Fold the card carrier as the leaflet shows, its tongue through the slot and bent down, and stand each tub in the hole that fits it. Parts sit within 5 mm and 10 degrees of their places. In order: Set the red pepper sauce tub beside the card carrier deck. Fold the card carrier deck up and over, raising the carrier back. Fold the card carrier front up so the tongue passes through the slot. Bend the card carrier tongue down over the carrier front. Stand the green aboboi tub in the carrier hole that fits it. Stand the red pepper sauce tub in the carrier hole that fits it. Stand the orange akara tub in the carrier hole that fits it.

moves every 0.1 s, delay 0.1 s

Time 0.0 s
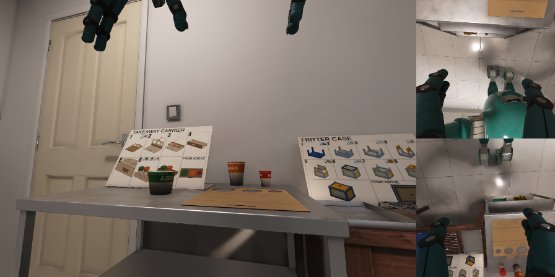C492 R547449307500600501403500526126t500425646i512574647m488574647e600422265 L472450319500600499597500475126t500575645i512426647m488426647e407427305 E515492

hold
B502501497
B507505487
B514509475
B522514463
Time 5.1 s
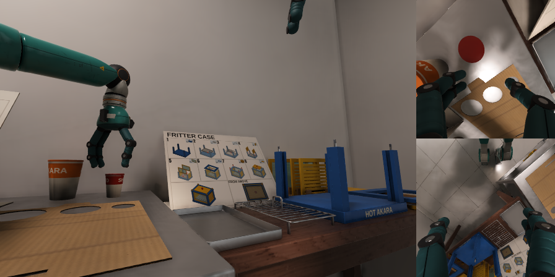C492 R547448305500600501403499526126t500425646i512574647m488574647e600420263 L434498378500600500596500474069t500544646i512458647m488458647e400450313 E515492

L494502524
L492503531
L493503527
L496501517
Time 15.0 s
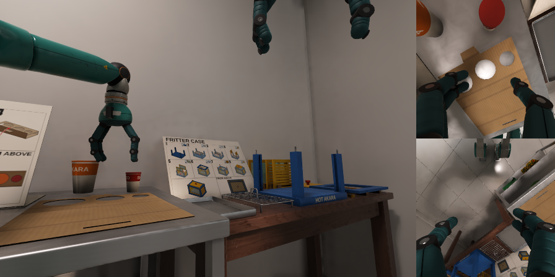C492 R534457313501600505402501518096t500442646i512554647m488554647e596421273 L436495391500600507600499503076t500555649i512462647m488462647e407450319 E515492

R454523508504493499500t500507500i500489500m500489500e469510525 L484500503504482500500t500503500
R455523509504493499500t500508500i500496500m500496500e467509522 L485502503504482499500t500503500
R455523509504493499500t500508500i500496500m500496500e465506518 L484503505505482499500t500503500
R455522508504493499500t500509500e463505515 L482507507504483499500t500503500
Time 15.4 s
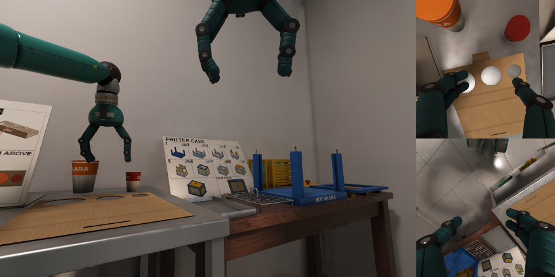C492 R511468318503599512400502506075t500451646i512544647m488544647e577424285 L428495393498599514594497534080t500559649i512462647m488462647e402450316 E515492

R455522508504493499500t500501500i500496500m500496500 L481514509504484499500t500503500
R456523509504493499500t500511499i500487499m500487499e462517517 L483525514503488500500t500503500
R455523509504494499500t500502500i500499500m500499500 L486531517501494500500t500503500
R455523509504494500500t500506500i500498500m500498500 L491527514500498500500t500504500
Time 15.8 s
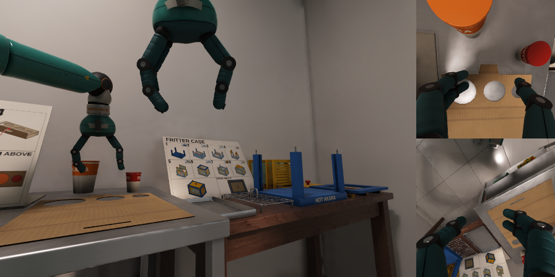C492 R494477322504598517400504497060t500459646i512536646m488536646e564428290 L421503398496598517587495549084t500563649i512462647m488462647e400453316 E515492

R455522508504493500500t500498500i500506500m500506500 L495517509t500504499
R456522507504493499500i500504500m500504500 L498507504t500505499
R456523508504493499500e457514499 L500502501t500505499
R458527508504494499500e459516497 Lt500504499
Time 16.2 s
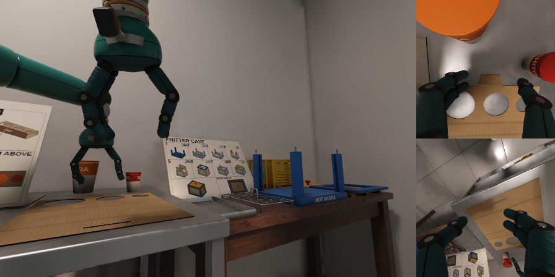C492 R474487326504597523401507487065t500458646i512540647m488540647e546435293 L419510401496598517586495550089t500568648i512462647m488462647e402456318 E515492

R463531507504494499500e464518497 Lt500505499
R477536504e480520501 Lt500505498
R491538502e494519505 Lt500505498
R498530501e499513505 Lt500506498
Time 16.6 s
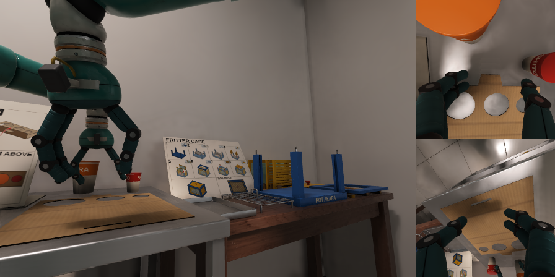C492 R460504328504596527402509481066t500458646i512541647m488541647e530445293 L419510401496598517586495550096t500575646i512462647m488462647e402456318 E515492

R500518500 L500499500t500503499
R500508499 Lt500502499
Lt500501499
Lt500501500
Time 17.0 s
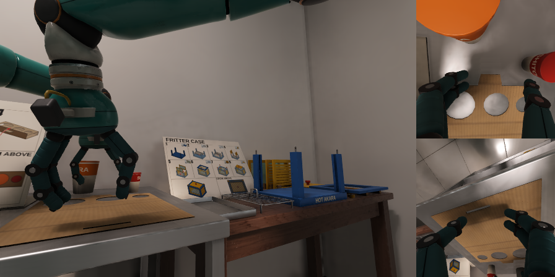C492 R460509328503596527402509481066t500458646i512541647m488541647e530447294 L419510401496598518586495550100t500579644i512462647m488462647e402456318 E515492

hold
R500500500 L500501500
R501505500 L500505499t500502499
R502510500500499500500 L501509498t500502499
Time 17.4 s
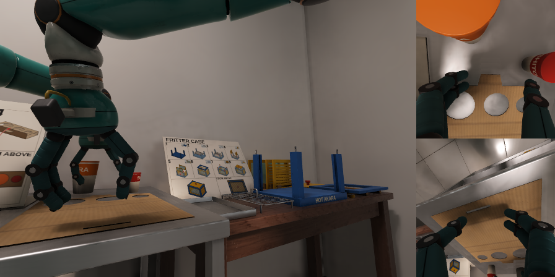C492 R460509328503596527402509481066t500458646i512541647m488541647e530447294 L419510401496598518586495550100t500580644i512462647m488462647e402456318 E515492

R503514501 L501514498
R502516501 L501516498t500501499
R501515500 L500514498t500501499
R500513500 L500511499t500499500
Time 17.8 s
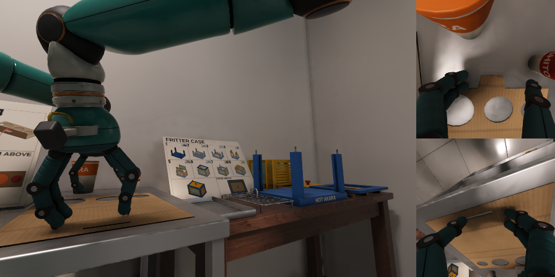C492 R461516329503596527402508480066t500458646i512540646m488541647e531451296 L419517400496598517586495550102t500582643i512462647m488462647e400458318 E515492

R501513500 L500509500t500497501
R502516500 L500508501
L500506501t500499501
Ri500503503
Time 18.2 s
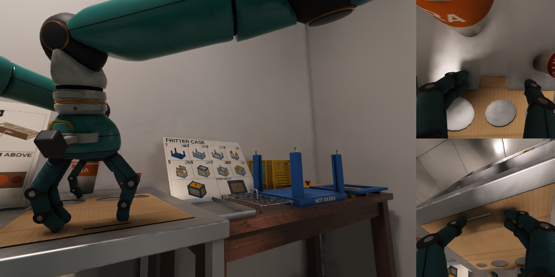C492 R461517329500596527402505481065t500458646i512539644m488541647e532452297 L419519400495598518586495550100t500579644i512462647m488463646e400459318 E515492

R502514500i500503504
Ri500504504
Ri500504505
Ri500505505 L501504500
L502502498
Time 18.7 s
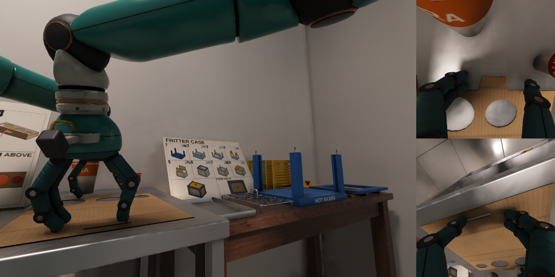C492 R461517329499596527402504481065t500458646i512539645m488541647e533452297 L419519400495598517587496550100t500579644i512462647m488463646e400459318 E515492

Ri500506505 L502502496
L502502496
Ri500507504 L503502496
L503502497m500499500
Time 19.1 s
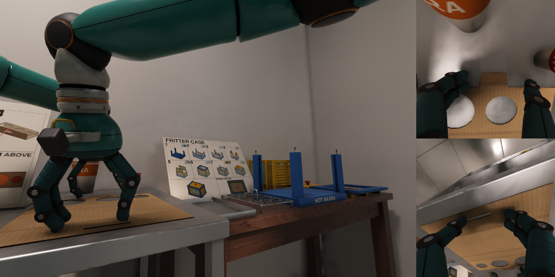C492 R461517329499596526402504480065t500458646i512539646m488541647e533452297 L420519398495598518587495550100t500579644i512462647m488463646e399459317 E515492

Ri500508504 L503502497
hold
Ri500509503
Ri500510503
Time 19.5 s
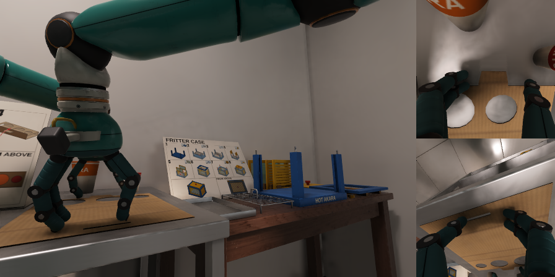C492 R461517329498597526402504480065t500458646i512539647m488541647e533452297 L420519397495598519587495549100t500579644i512462647m488463646e398458316 E515492

Ri500511503
L502500499498498501500
Ri500511503 L502497500497497502500
Ri500512502 L502494500496496504500
L503492500495497506500
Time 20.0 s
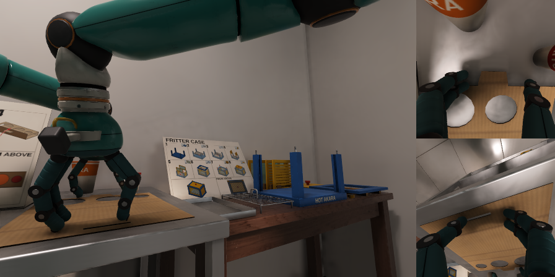C492 R461517329499597526402504480065t500458646i512539647m488541647e533452297 L420518398492598517586498550100t500579644i512462647m488463647e401458318 E515492

Ri500512502 L504490499494497508500
L504489498493498509500
Ri500512503 L505489498494498508500
Ri500513503 L504490497495499507500
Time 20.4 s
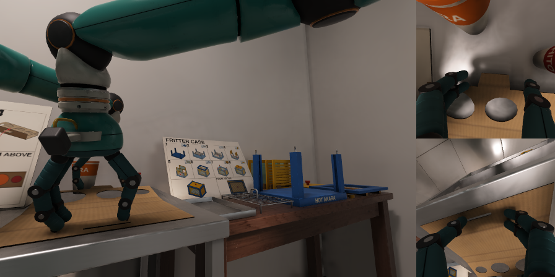C492 R461517329499597526402504480065t500458646i512540646m488541647e533452297 L421513398480598509585513552100t500579644i512462647m488463646e408456322 E515492

L504491496496499505500
L503493497497499503500
L502497498
Ri500514503
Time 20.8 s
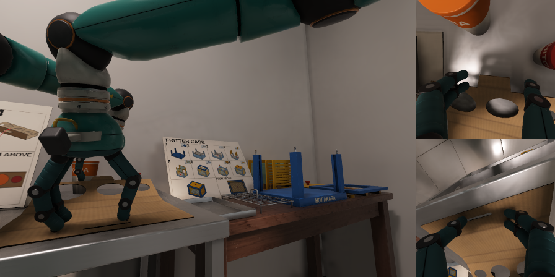C492 R461517329499597526402504480065t500458646i512540646m488541647e533452297 L422509397474596505584520551100t500579644i512462647m488463646e411455324 E515492

hold
L501501499
L502500499t500492502i500478500m500475500
L502498497499501500500t500490501i500470500m500463498
Ri500515502 L502496496499504501500t500498500i500470499m500454494
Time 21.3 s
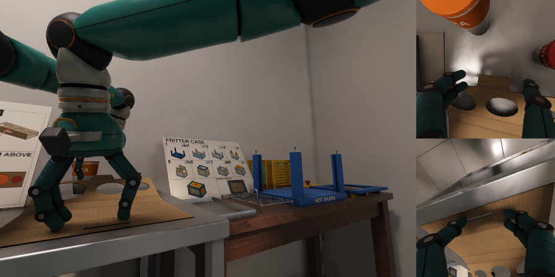C492 R461517329499597526402504480066t500458646i512540646m488541647e533452297 L422509396473596505584521551106t500575646i512450648m488452648e411455324 E515492

L501491498500507501500i500482498m500479497
L501488500499509501500i500492499m500497500e499492496
Re490503497 L500485500500509499500m500506503e497490495
L501481498501508497500
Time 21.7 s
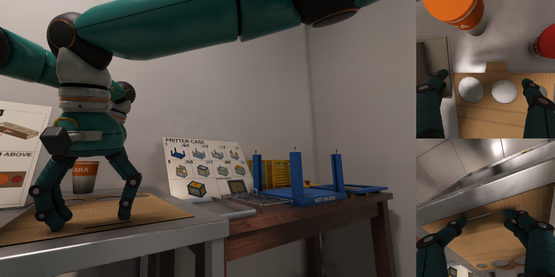C492 R461516329499597526402504480066t500458646i512541646m488541647e533451297 L423503395473596508589522539126t500575645i512426646m488423645e409451322 E515492

L503479492501504497500
L506479487500501498500
L509479482500500498500m500501500
L512479479501499498500
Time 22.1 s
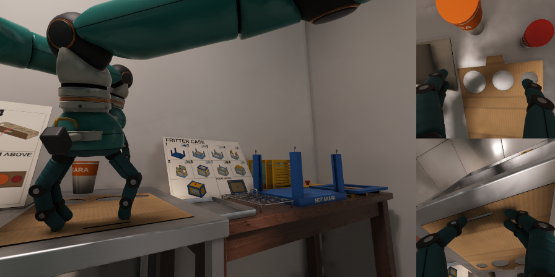C492 R461516329499596526402504480066t500458646i512541646m488541647e533451297 L426492389477597510592518536126t500575645i512426646m488426647e405448318 E515492

L514481475500499498500
L515484472500499497500
L515489471499499496500
L516493471497500496500
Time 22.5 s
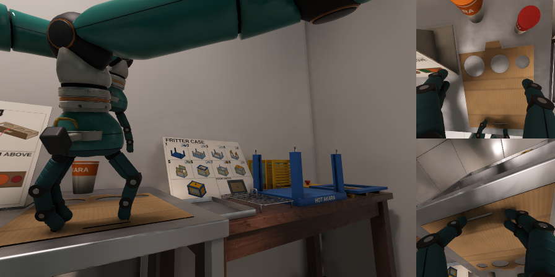C492 R461516329499596526402504480066t500458646i512541646m488541647e533451297 L432485378480597512592514537126t500575645i512426646m488426646e401445314 E515492

Ri500515502 L517497470496500495500
L517502470496499494500
L516507470496499494500
L516512471496500494500
